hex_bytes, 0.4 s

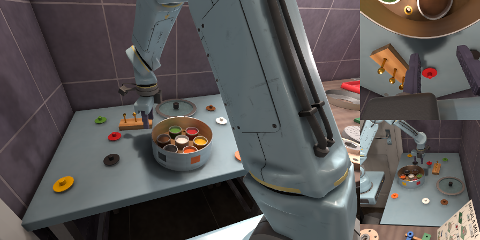R -101 295 488, 0 100 0, -11 0 -99, 47. Camera 402, 0 53 85, 100 0 0

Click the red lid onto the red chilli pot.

34679E8F97FC8027D59F3
